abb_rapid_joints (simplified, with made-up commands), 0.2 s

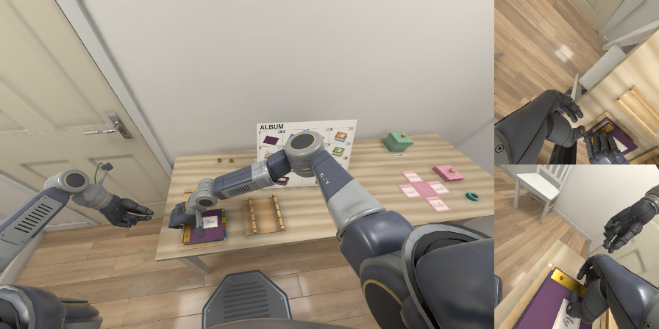R joints -6 75 -113 75 85 -27 -7, 354 191 32, 0 0 -100, -1 100 0, 14, tips 17 27 107, 17 67 108, 6 44 69, -10 41 61, -22 40 55. L joints 79 71 -98 83 96 -85 86, 394 314 99, -16 -86 -48, -2 -49 87, 12, tips 15 -33 124, 23 -61 125, 6 -60 125, -10 -40 66, -21 -39 60. Torso joints 619. Base. Camera 109 -7 675, 63 -8 -77, -13 -99 0
T_ROB_R: MoveAbsJ [-6.4,74.8,-113.3,74.8,85.3,-27.2,-7.4], v10, fine, tool0;
T_ROB_R: g_MoveTo 13.7;
T_ROB_R: Set_thumb [17.4,26.9,106.6];
T_ROB_R: Set_index [17.4,66.8,107.7];
T_ROB_R: Set_middle [6.4,44.4,69.3];
T_ROB_R: Set_ring [-10.0,41.2,61.2];
T_ROB_R: Set_little [-21.9,40.4,54.8];
T_ROB_L: MoveAbsJ [79.1,70.8,-97.5,83.3,95.6,-85.2,86.3], v10, fine, tool0;
T_ROB_L: g_MoveTo 12.2;
T_ROB_L: Set_thumb [14.5,-33.0,124.1];
T_ROB_L: Set_index [23.3,-60.6,125.3];
T_ROB_L: Set_middle [6.1,-59.9,125.0];
T_ROB_L: Set_ring [-9.8,-40.3,66.1];
T_ROB_L: Set_little [-21.4,-39.0,59.7];
Set_torso [618.8];
Set_base [0.0,0.0,0.0];

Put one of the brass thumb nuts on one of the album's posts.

T_ROB_R: MoveAbsJ [-6.4,74.9,-113.3,74.9,85.3,-27.2,-7.4], v10, fine, tool0;
T_ROB_R: g_MoveTo 13.2;
T_ROB_R: Set_thumb [17.3,27.0,106.4];
T_ROB_R: Set_index [17.5,67.0,107.6];
T_ROB_R: Set_middle [6.4,43.8,73.0];
T_ROB_R: Set_ring [-10.0,41.0,63.1];
T_ROB_R: Set_little [-20.8,39.6,58.3];
T_ROB_L: g_MoveTo 12.3;
T_ROB_L: Set_thumb [14.8,-33.8,124.1];
T_ROB_L: Set_middle [6.1,-60.0,124.9];
T_ROB_L: Set_ring [-9.9,-40.5,65.6];
T_ROB_L: Set_little [-20.8,-39.0,59.1];
